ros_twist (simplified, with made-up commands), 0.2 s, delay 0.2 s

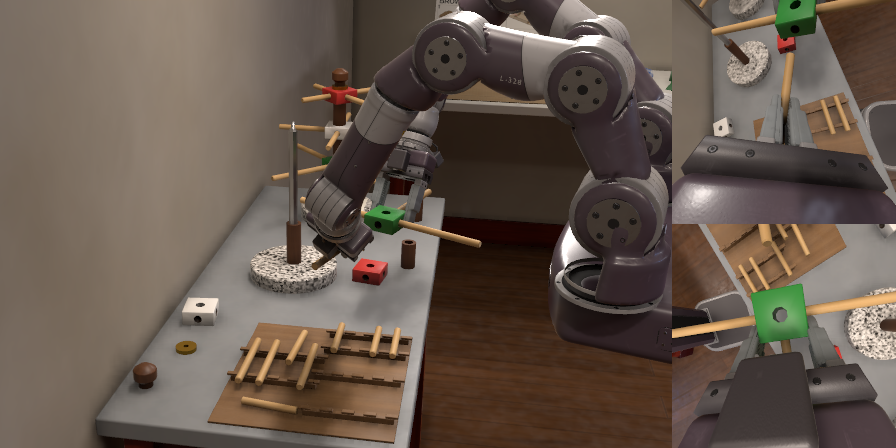R 477 -152 185, 6 50 -87, 99 -11 0, 57. L 492 31 197, 25 -73 -63, -89 9 -45, 10. Base. Camera -26 1217 763, 38 -84 -38, -91 -41 1

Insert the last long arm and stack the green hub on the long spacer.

right_twist: {linear: {x: 0.000, y: 0.000, z: 0.000}, angular: {x: 0.00, y: 0.00, z: 0.00}}
right_gripper: {position: 0.047}
left_twist: {linear: {x: -0.002, y: -0.018, z: 0.001}, angular: {x: 0.01, y: 0.01, z: -0.01}}
left_gripper: {position: 0.000}
cmd_vel: {linear: {x: 0.000, y: 0.000}, angular: {z: 0.00}}
